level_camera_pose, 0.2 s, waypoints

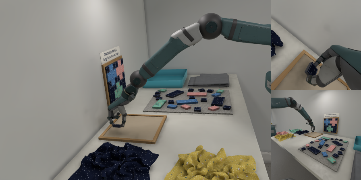R -131 466 969, -2 100 -10, -95 1 31, 19, tips 15 23 124, 15 69 125, 6 43 72. Base. Camera 518, -3 30 95, 99 10 0
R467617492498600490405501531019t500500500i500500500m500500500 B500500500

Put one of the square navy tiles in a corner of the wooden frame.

R465621491497599490405500531004t500503499i500497500m500500501
